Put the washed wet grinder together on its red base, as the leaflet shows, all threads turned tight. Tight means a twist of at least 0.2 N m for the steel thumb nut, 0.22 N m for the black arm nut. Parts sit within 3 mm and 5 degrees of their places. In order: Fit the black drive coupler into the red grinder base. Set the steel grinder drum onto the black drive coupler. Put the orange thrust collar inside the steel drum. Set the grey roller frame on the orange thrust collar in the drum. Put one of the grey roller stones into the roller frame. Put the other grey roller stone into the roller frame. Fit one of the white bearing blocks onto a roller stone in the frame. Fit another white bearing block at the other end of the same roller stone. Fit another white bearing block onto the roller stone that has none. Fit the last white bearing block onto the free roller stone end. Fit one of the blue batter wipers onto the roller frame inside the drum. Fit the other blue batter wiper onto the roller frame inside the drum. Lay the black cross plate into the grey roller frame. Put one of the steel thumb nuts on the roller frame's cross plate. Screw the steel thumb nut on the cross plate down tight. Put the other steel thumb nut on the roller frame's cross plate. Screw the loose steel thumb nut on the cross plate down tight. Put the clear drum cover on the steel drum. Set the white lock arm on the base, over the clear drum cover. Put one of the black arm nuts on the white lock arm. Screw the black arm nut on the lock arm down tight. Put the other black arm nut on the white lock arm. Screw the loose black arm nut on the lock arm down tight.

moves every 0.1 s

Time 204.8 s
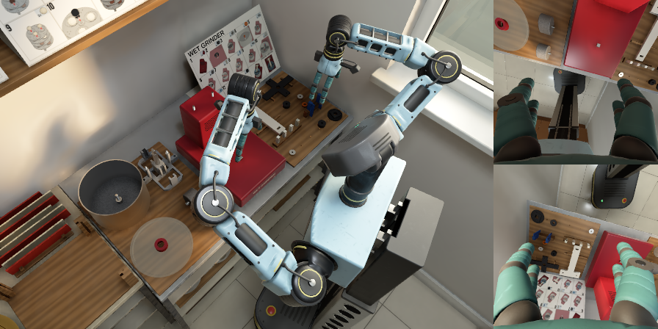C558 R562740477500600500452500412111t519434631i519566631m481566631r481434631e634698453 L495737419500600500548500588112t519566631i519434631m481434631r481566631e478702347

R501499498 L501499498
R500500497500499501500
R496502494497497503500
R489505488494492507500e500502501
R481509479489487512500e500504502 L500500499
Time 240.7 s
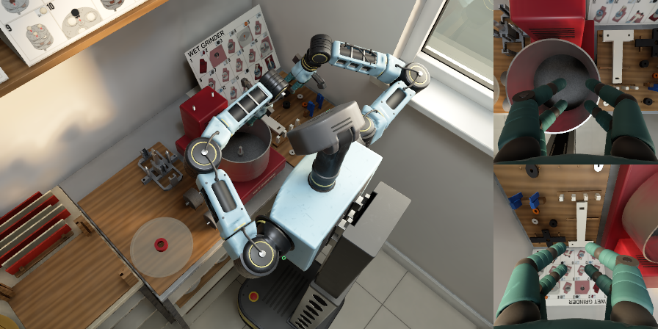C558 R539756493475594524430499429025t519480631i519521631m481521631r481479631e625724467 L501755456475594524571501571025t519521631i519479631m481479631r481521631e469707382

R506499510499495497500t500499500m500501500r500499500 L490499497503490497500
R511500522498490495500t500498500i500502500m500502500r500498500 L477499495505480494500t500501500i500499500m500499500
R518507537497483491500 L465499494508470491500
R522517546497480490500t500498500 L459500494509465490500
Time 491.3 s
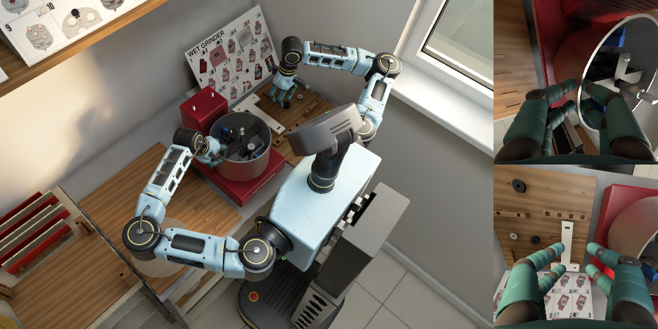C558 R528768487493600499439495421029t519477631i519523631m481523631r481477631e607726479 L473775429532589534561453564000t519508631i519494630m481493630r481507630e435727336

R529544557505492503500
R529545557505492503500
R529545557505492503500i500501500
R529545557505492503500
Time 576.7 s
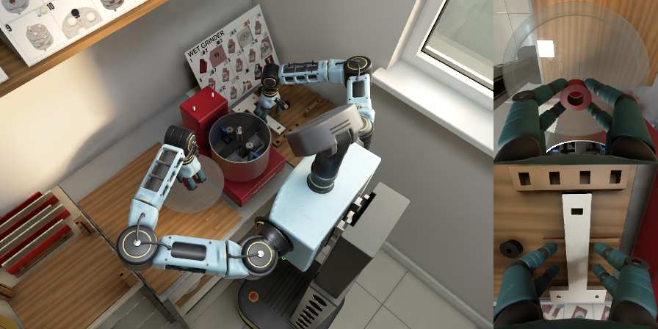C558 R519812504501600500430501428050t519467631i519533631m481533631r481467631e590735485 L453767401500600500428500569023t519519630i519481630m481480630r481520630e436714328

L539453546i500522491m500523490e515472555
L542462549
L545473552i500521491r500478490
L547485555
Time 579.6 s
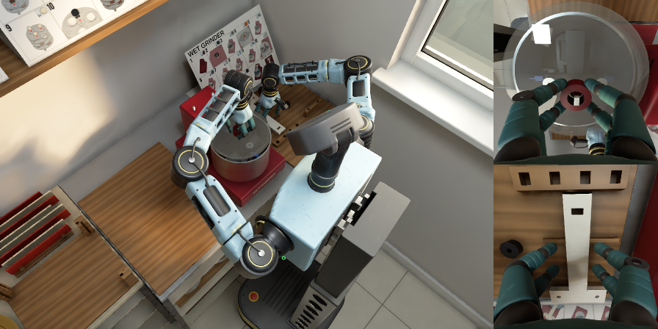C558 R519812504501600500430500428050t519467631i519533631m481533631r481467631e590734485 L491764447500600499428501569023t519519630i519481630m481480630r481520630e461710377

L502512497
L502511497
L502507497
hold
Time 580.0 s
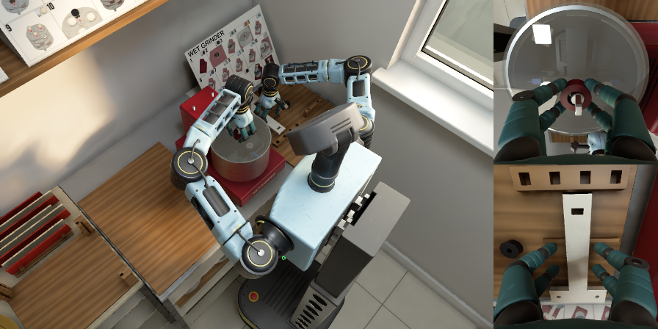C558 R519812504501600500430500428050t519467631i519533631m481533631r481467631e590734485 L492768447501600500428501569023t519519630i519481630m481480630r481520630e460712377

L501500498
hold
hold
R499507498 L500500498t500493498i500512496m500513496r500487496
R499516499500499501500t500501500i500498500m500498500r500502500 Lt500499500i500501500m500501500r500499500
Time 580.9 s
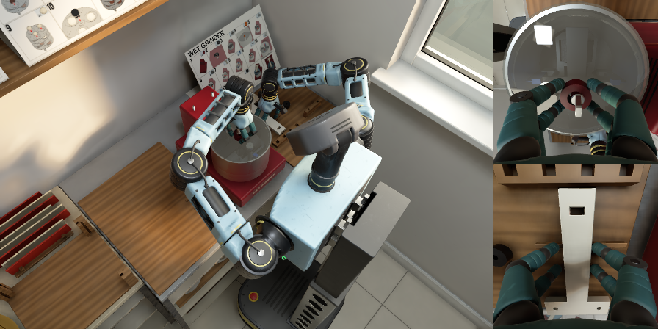C558 R519819504500600500431500428045t519469631i519531631m481531631r481469631e588737485 L492768447501600500428501569031t519524630i519476630m481476631r481524630e460712377

Lt499508500i500495500m500492500r500508500
Rt500505500i500495500m500495500r500505500 L500500499m500497500r500506500
Rm500495500 Lt499503501r500505501
Rm500495500r500505500 Lt500498500i500503500m500504500r500497500
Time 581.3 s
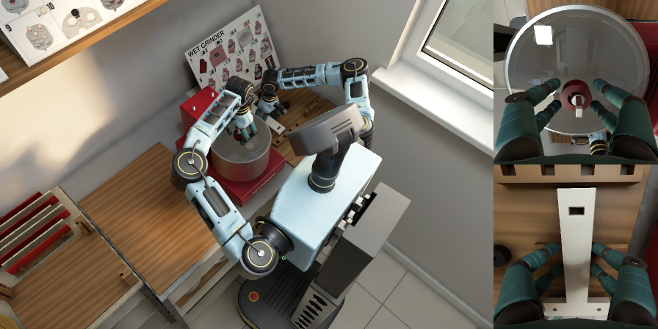C558 R519819504500600500431500428043t519470631i519529631m481529631r481471631e588737485 L492768447500600500428501569044t518531630i519471631m481470631r481531630e460712377

Rt500505500i500495500m500501500r500505500 Lt500492499i500510498m500511498r500489498
Rt500505500i500495500m500501500r500504500 Lt500487498i500517496m500518496r500481496
Rr500501500 Lt500489498i500515496r500483496
Rt500504499i500492499m500492499r500508498 Lt500505502i500491502m500491502r500507502
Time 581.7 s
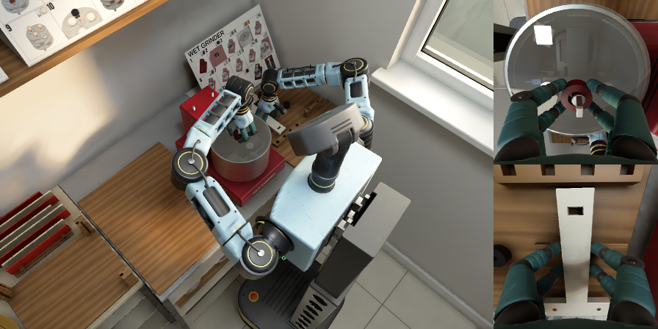C558 R519819504500600500431500428038t519473631i519528631m481529631r481474631e588737485 L492769447500600500428501569025t518522630i519481629m481480629r481522629e461712377

Rt500515495i500476492m500475492r500525491 Lt500508502i500488502m500488502r500509502
Rt500524491i500463483m500463484r500538482 Lt501509502i500487502m500488502r500510502
Rt500523491i500462482m500463483r500537481 Lt501507501i500495501m500495501r500505501
Rt500521493i500465485m500466485r500534484 Lt500505500i500500501m500500499r500501500
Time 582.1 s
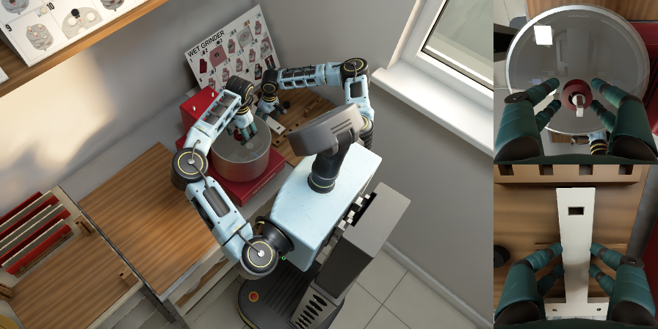C558 R518819504499600499431499428033t519476630i519526631m481526631r481476631e588737485 L492768447500600500428500569044t519530631i519469631m481469631r481530631e461712377

Rt500519493i500467486m500468486r500532485 Lt500504500i500502500m500502500r500499500
Rt500518494i500469487m500469487r500531486 Lt500502500
Rt500517494i500470488m500470488r500530487 Lt500499500
Rm500471489r500529488
R501495499t499516495i500471489r500528488 L500495499t500498500
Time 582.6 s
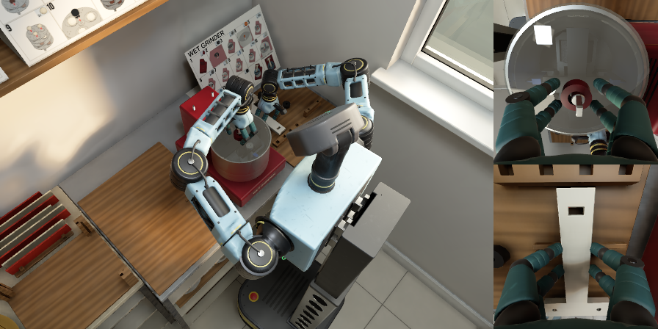C558 R519819504499600499431499428033t519476630i519526631m481526631r481476631e588737485 L492768447500600500428500569045t519532631i519471631m481471631r481529631e461712377

R501482499 L500483499t500498500
R499465497m500472489 L500467497t500498500
R495447493 L498452493
R492434489 L492452481t500499500
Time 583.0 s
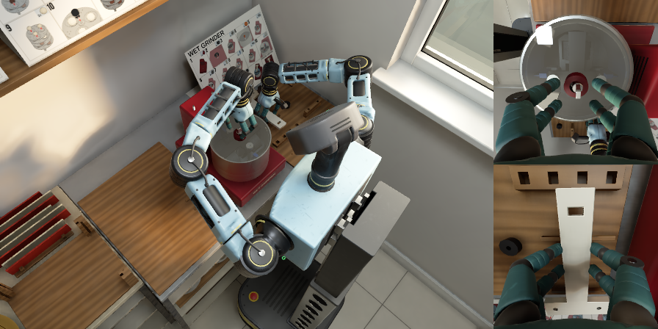C558 R518808503500600500431500428033t518476630i519526631m481526631r481476631e590734485 L491757446500600500428501569043t519530631i519471631m481471631r481529631e461708376

R490427486 L480467462
R488424485e497481502 L470484446
R487424485e493478501 L463495436
R487424485 L462501432
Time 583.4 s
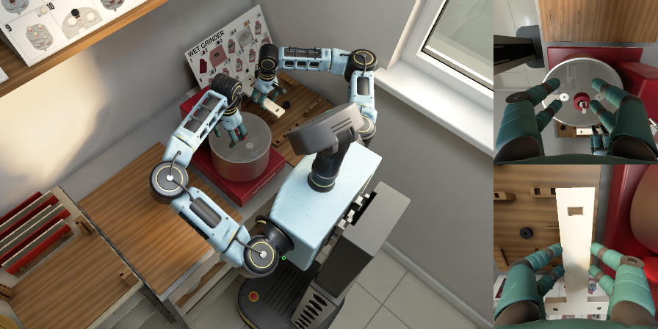C558 R515786499499600500431500428033t518476630i519526631m481526631r481476631e590728485 L483751432500600501428500569043t519530631i519471631m481471631r481529631e450704362

R488424485501500500500 L463505431499500500500
R486426482 L464508432
R481430476 L464511433
R472443466500501501500 L464513433e484513430
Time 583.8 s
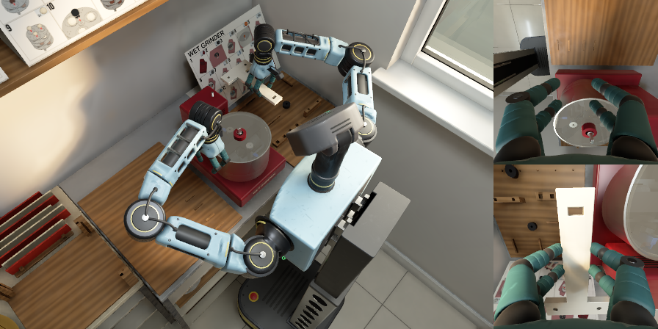C558 R509758493499600501431500428033t518476630i519526631m481526631r481476631e585721486 L469753407500600501428499569043t519530631i519471631m481471631r481529631e439707339

R462461455 L463514432
R455478447501500501500e453485497 L464515434
R452490442501500501500e450486494 L466514437
R452496442501500502500e449489491 L471513444
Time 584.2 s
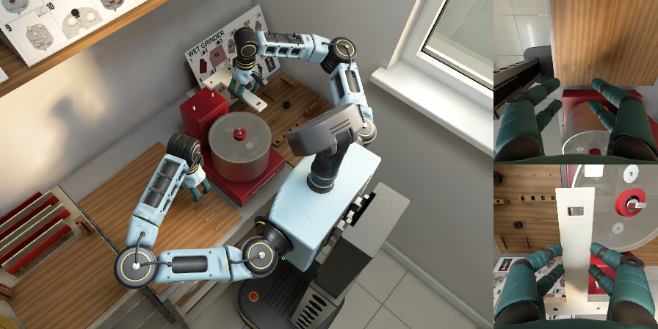C558 R493751475499600502430500428033t518476630i519526631m481526631r481476631e570716485 L456758385500600501428499569043t519530631i519471631m481471631r481529631e437713314

R454499445e450492488 L477510455
R461503453e456495487 L485507469
R473510467500500502500 L492504483
R485513482 L498502493499500501500
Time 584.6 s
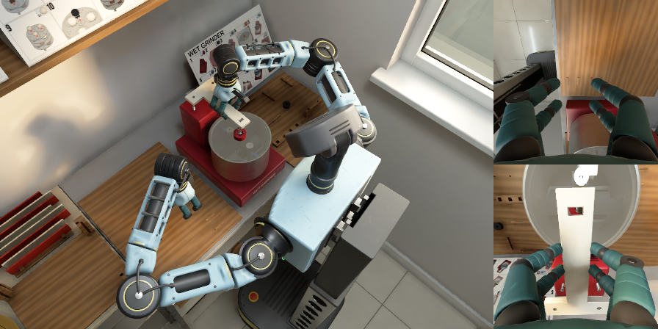C558 R480753460498600502430500428033t518476630i519526631m481526631r481476631e554714481 L451760375501600501428500569043t519530631i519471631m481471631r481529631e440717301

R495510493
R500504498
hold
hold
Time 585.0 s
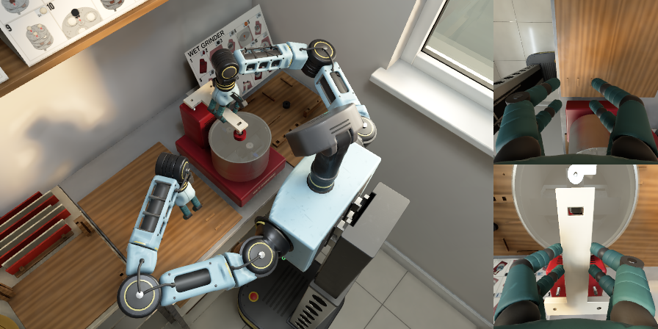C558 R479755459497600502430499428033t518476630i519526631m481526631r481476631e553715481 L451761375500600500428500569043t519530631i519471631m481471631r481529631e440717300

hold
Rt501515496i499471489m499472489r499528489
hold
L502499501
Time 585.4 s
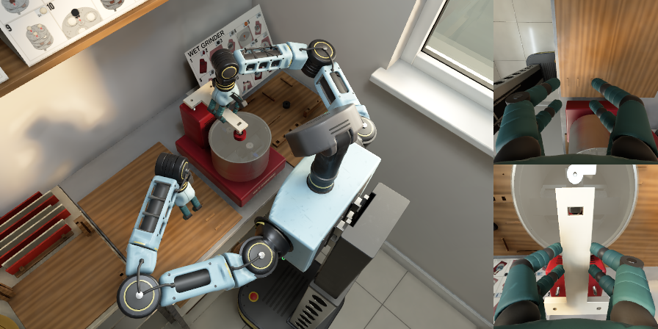C558 R479755459497600502430499428034t519476630i519526631m481526631r481476631e553715481 L451761375500600500428500569043t519530631i519471631m481471631r481529631e440717300

R502499500
Ri499472489m499472489 L502499501
hold
Ri499473490m499473490r499527489
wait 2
R502502499502500501500
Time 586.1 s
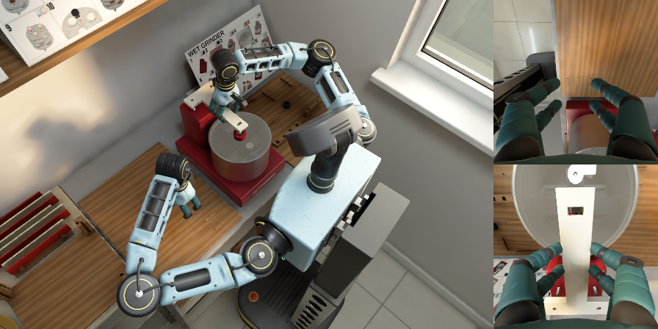C558 R479755459497600502430499428034t519476630i519526631m481526631r481476631e553715481 L451761376500600500428500569043t519530631i519471631m481471631r481529631e440717301

R502504498503500502500
R503506498503500502500
R502506498
R502506499
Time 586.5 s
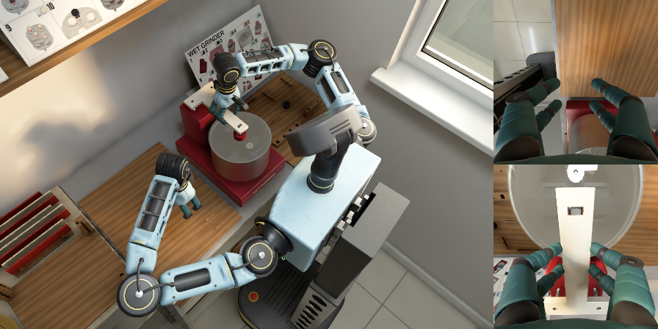C558 R480757459495600505430500428034t519476630i519526631m481526631r481476631e554715481 L451761376500600500428500569043t519530631i519471631m481471631r481529631e440717301

R501506500501500501500
hold
R501503500
hold
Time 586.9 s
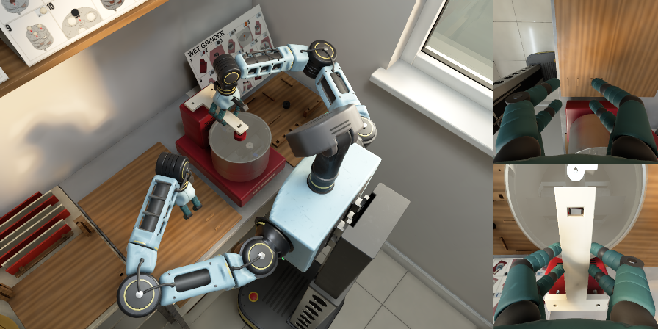C558 R480758459495600505430500428033t519476630i519525630m481526631r481476631e554716481 L451761375500600500428500569043t519530631i519471631m481471631r481529631e440717301

hold
R501496500
R501491500
R501490500
hold
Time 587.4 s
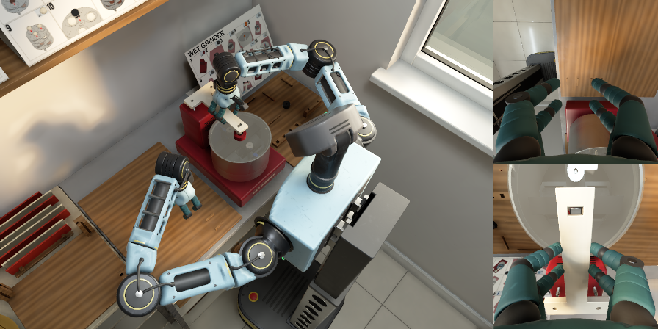C558 R480756459495600505430500428034t519476630i519526630m481526631r481476631e554715481 L451761376500600500428500569043t519530631i519471631m481471631r481529631e440717301

hold
hold
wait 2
R501502500
R501504500499500501500
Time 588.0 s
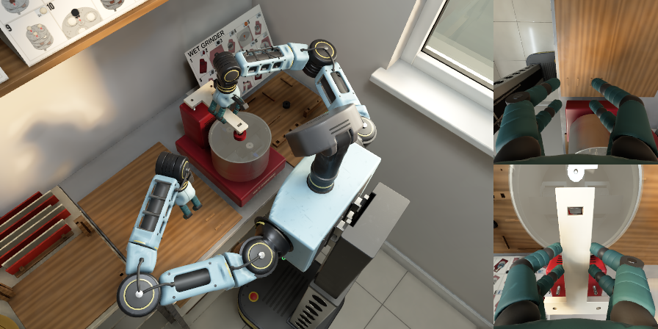C558 R480756459495600505430500428034t519476630i519526630m481526631r481476631e554715481 L451761376500600500428500569043t519530631i519471631m481471631r481529631e440717301

R501505500
R501505500
R501505500
R501506500
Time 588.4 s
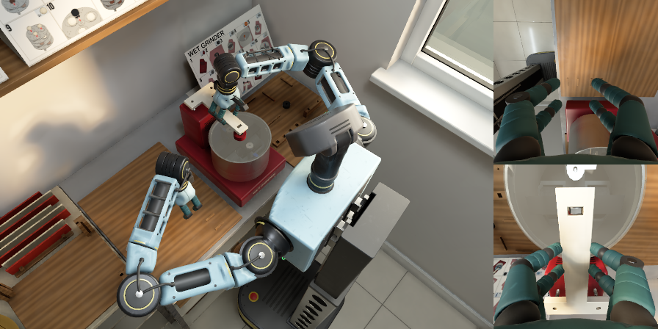C558 R479758459494600504430499428034t519476630i519526630m481526631r481476631e554716481 L451761376500600500428500569043t519530631i519471631m481471631r481529631e440717301

hold
hold
hold
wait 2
R503499498
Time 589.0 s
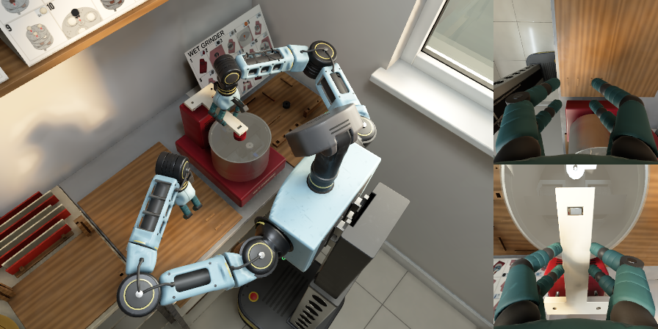C558 R479759459494600504430499428034t519476630i519526630m481526631r481476631e554717482 L451761376500600500428500569043t519530631i519471631m481471631r481529631e440717301

R505500497500500500500
R505503497499500499500
R503506498498500497500
R501509500497500497500
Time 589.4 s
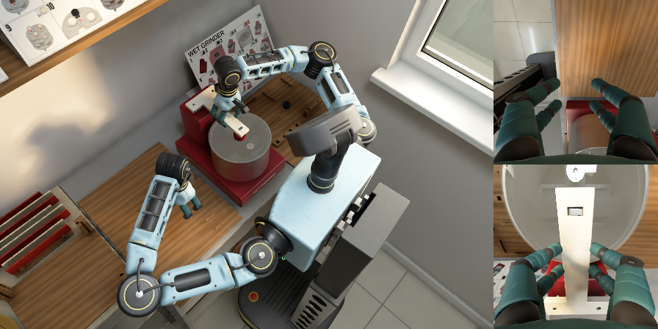C558 R480760459496600503430499428034t519476630i519526630m481526631r481476631e554717482 L451760376500600500428500569043t519530631i519471631m481471631r481529631e440717301

R501511500
R501508500499500499500
hold
hold
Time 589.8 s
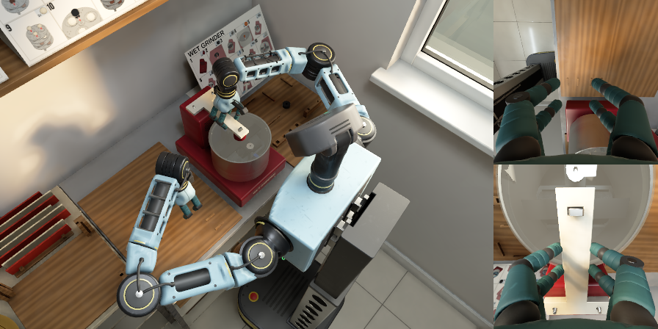C558 R480763459498600501430499428034t519476630i519526630m481526631r481476631e554719482 L451760376500600500428500569043t519530631i519471631m481471631r481529631e440717301

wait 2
R501501500t500511498i500480494m500479493r500521493
Rt500504499i500493498m500493498r500507498
Rt500499500i500501500m500501500r500499500
Rt500497500i500503500m500503500r500497500
Rt500495500i500505500m500505500r500495500
Rt500493500i500506500m500506500r500492500
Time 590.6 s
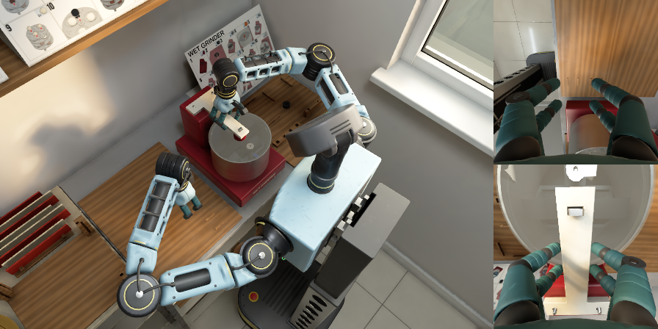C558 R480763459498600501430499428040t519472630i519529631m481529631r481472631e554719482 L451761376500600500428500569043t519530631i519471631m481471631r481529631e440717301

Rr500494500
Ri500502500m500502500
Rr500499500
hold
hold
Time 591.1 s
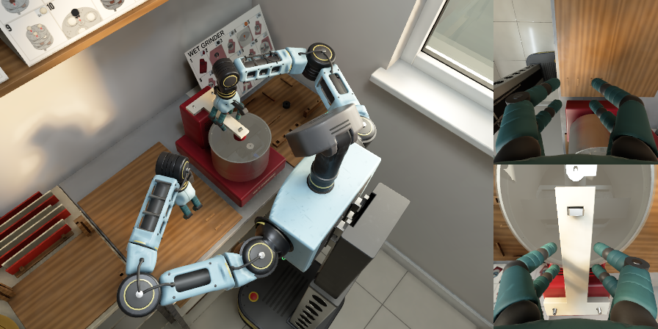C558 R480763459498600501430499428050t519467630i519533631m481533631r481467631e554719482 L451760376500600500428500569043t519530631i519471631m481471631r481529631e440717301

R501486500
R504474501m500499500r500501500e500487498
R516467505t499504500i500494499m500494499r500506499
R531470512t499503500i500497500m500497500r500503500
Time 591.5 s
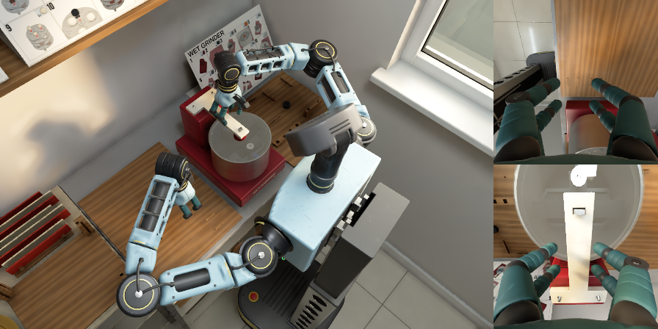C558 R483756460498600501430499428046t519468630i519530630m481530630r481470631e555716482 L451761376500600500428500569043t519530631i519471631m481471631r481529631e440717301

R549481520t500506500i500491499m500491499r500510499
R562490526499499499500t500502501i500499501m500499501r500501501
R569498529t500504500i500493500m500493499r500507499
R572502530t500500501i500501501m500501501r500499501
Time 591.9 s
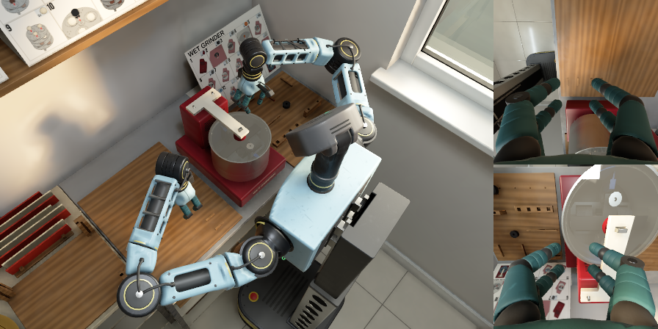C558 R503752468497600501431498428036t519473631i519525631m481525630r481475631e573717485 L451760376500600500428500569043t519530631i519471631m481471631r481529631e440717301

R571510529t500501500r500499500
R568519528500500498500t500501500i500500501m500500501r500499500
R564531526i500501500m500501500r500499500
R560540524i500499500m500499500r500501500
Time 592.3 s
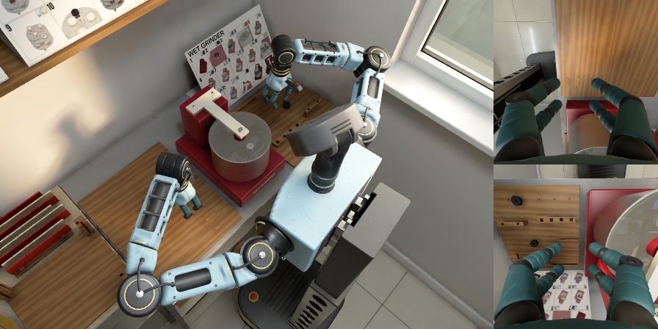C558 R525759478498600500431499428036t519473631i519526631m481526631r481474631e598723483 L451760376500600500428500569043t519530631i519471631m481471631r481529631e440717301

R557547523t500501500
R555549522i500499500m500499500
R554550521500500498500t500504499i500494499m500494499r500506499
R553550521t500501500i500499500m500499500r500501500e543508467 Le500499501
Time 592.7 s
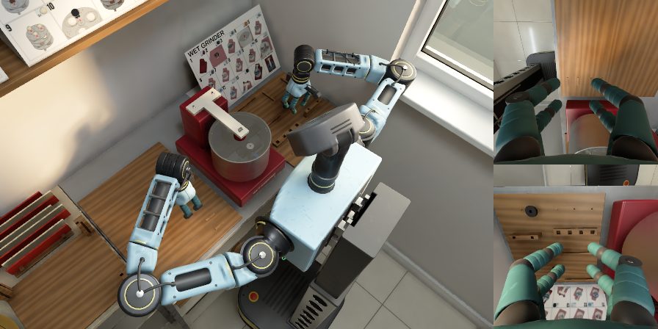C558 R544776486499600500431499428031t519476631i519523631m481523631r481477631e618727473 L451760376500600500428500569043t519530631i519471631m481471631r481529631e440717301

R553550521t500503499i500495499m500495499r500505499e538506466
R553550521t500499500i500499500m500499500r500500501e533504467
R553550521t500500501i500501500m500501500r500499500e527500471
R553550521i500500501m500501500r500499500e522499475
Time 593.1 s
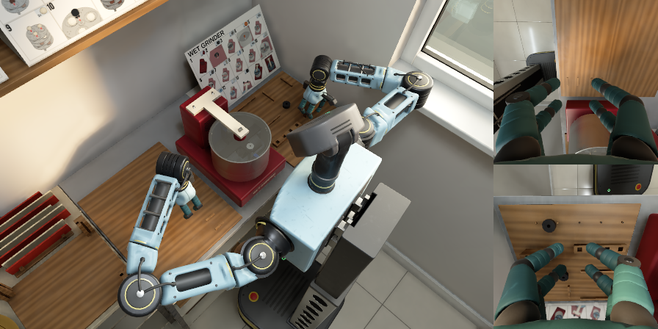C558 R559792493499600499431499428030t519476631i519522631m481522631r481478631e630729462 L451760376500600500428500569043t519530631i519471631m481471631r481529631e440717301

R551548520t500503500i500495499m500495499r500505499e516499480
R546545518t500501500i500501500m500501500r500500501e510498487
R533540513r500499501e504499495
R519533507501500499500m500503501e499500502
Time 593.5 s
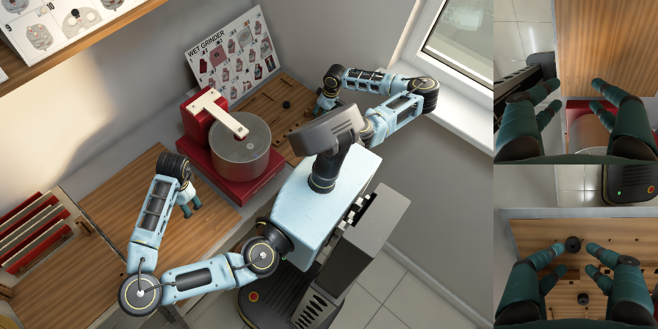C558 R576809500499600499431499428029t519477631i519522631m481522631r481478631e634728456 L451760376500600500428500569043t519530631i519471631m481471631r481529631e440717301

R507521503e497501505
R502509500r500499500e498501503
Re500500501
hold
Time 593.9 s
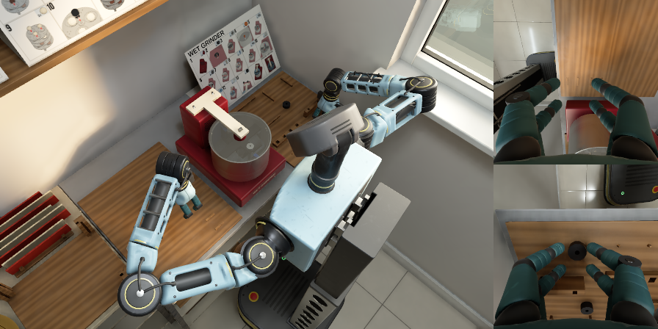C558 R577813500500600500431500428030t519477631i519523631m481524631r481477631e633728457 L451760376500600500428500569043t519530631i519471631m481471631r481529631e440717301

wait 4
R499499499
hold
hold
hold
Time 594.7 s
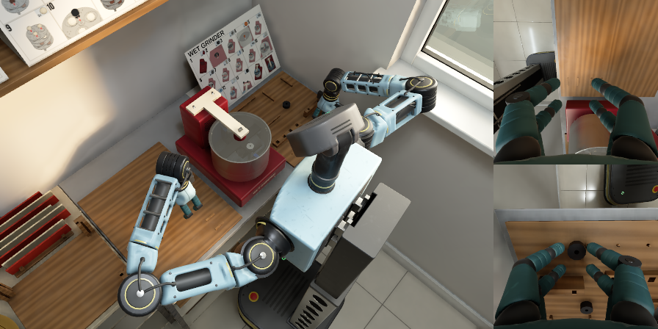C558 R577813500500600500431500428030t519477631i519523631m481524631r481477631e633728457 L451760376500600500428500569043t519530631i519471631m481471631r481529631e440717301

R500508498t500501499m500499499r500502499
R500515497
R500520498t500504499i500495499m500494498r500507498
R500519498t500499500i500500501m500501500r500500501
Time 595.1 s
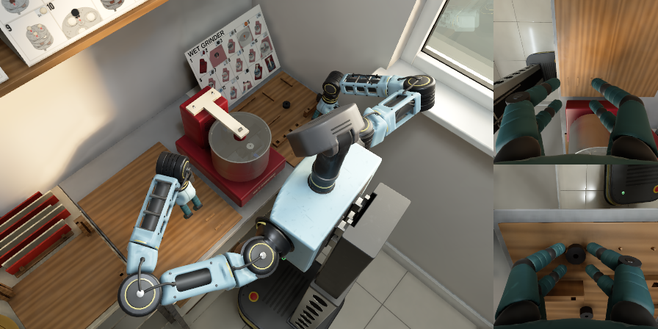C558 R577817500500600500431500428028t519479630i519523631m481522630r481479630e632728459 L451760376500600500428500569043t519530631i519471631m481471631r481529631e440717301

R500512499t500503500i500494499m500494499r500506499
Rt500499501i500500501m500501501r500498501
hold
Rt500504500i500496500m500497501r500504500
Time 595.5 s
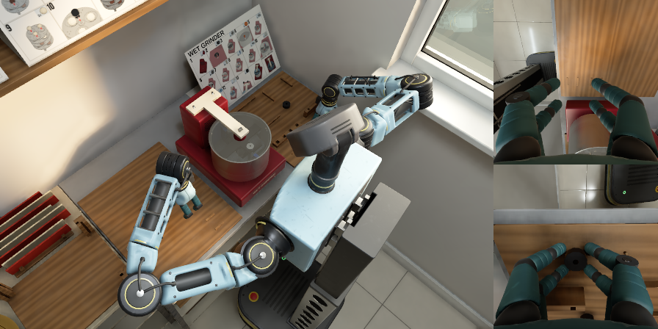C558 R576820500500600500431500428025t519479631i519520631m481520630r481481631e631729460 L451760376500600500428500569043t519530631i519471631m481471631r481529631e440717301

Rt500505500i500495500m500491501r500504500
R500500499t500505500i500495500m500496500r500505500
Rt500504500i500495500m500495500r500504500
Rt500505500i500495500m500497500r500504500
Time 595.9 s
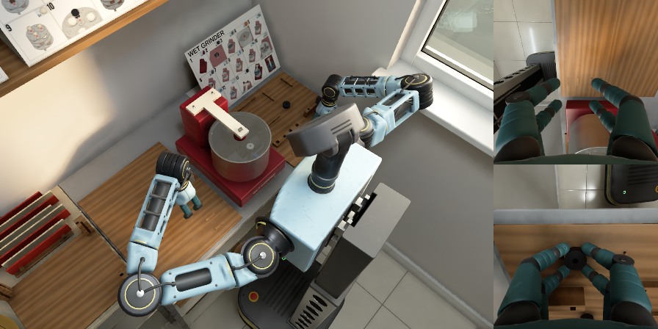C558 R576821500500600500431500428014t519485631i519515631m481515631r481485631e631729460 L451760376500600500428500569043t519530631i519471631m481471631r481529631e440717301

Rt500502500i500496499m500495499r500504499
Rt500509496i500486494m500484493r500515494
Rt500515492i500476487m500475486r500524487
Ri500478488m500477488r500522488
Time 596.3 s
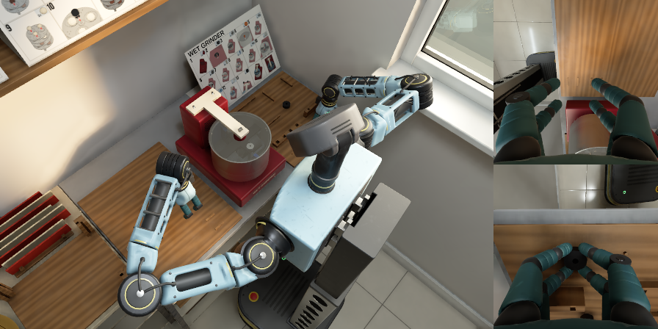C558 R576821500500600500431500428007t519488630i519511630m481510630r481489630e631729460 L451760376500600500428500569043t519530631i519471631m481471631r481529631e440717301

Rt500512495i500480490m500481491r500519490
Ri500480489r500519490
Rt499512494i500479488m500485492
Ri500479489
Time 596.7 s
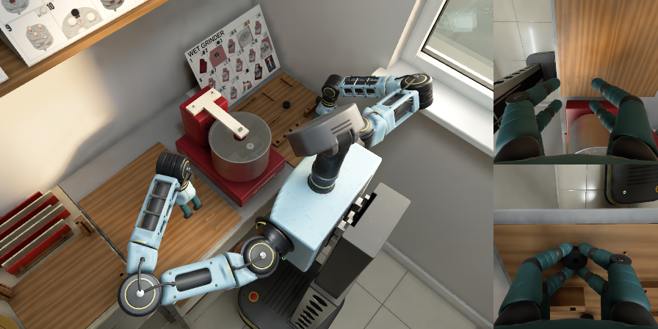C558 R576821500500600500431500428007t520488630i519511630m481507629r481491629e631729460 L451760376500600500428500569043t519530631i519471631m481471631r481529631e440717301

hold
hold
R499486499500499500500t499514494i500477487m500484491r500519490
R495472498500497500500
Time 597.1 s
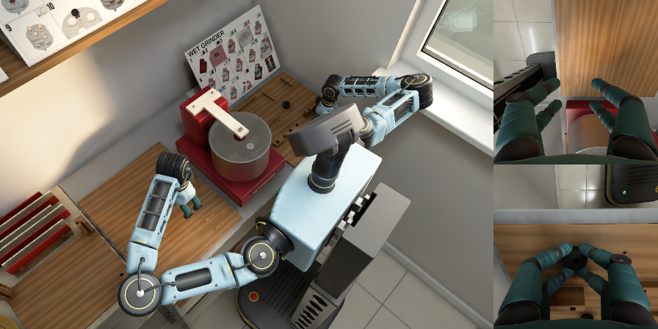C558 R576820500500600500431500428007t520488629i519512630m481507629r481491629e631729460 L451760376500600500428500569043t519530631i519471631m481471631r481529631e440717301

R483459495500492500500i500476487m500483491
R469452491500486500500e497502504
R457448489500481500500m500484491e490504512
R451445487500478499500i501477487e484504520
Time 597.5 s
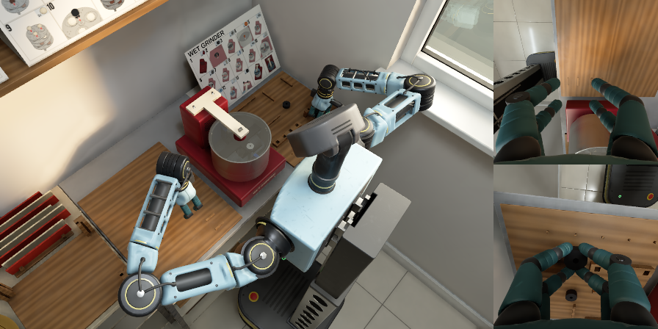C558 R568805498500600500441500419007t520488629i519511630m481506629r481491629e631729460 L451760376500600500428500569043t519530631i519471631m481471631r481529631e440717301

R449444487500477499500e477502526
R449444487500476499500i501477487m501485492
R449443487499476500500
R449443486499476500500
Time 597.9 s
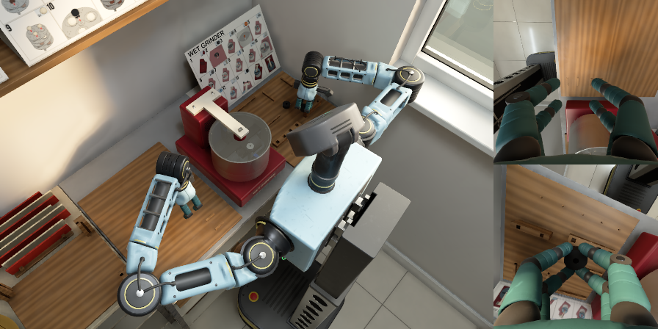C558 R551786494501600501465501406007t520488629i519511630m481506629r481491629e623729469 L451760376500600500428500569043t519530631i519471631m481471631r481529631e440717301

R448443486499476500500
R448443486500476499500
R448443487500476499500i501477487m501486493r501518490
R448443486500476500500
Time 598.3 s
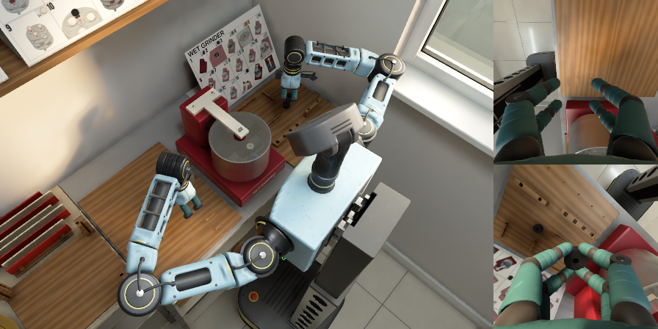C558 R533767490502600501493501400007t520488629i519511630m481506629r481491629e607725480 L451760376500600500428500569043t519530631i519471631m481471631r481529631e440717301

R447445485499476500500
R444450484500474500500e436477514
R438461483500472499500e430477509
R432474482500469499500e428480503
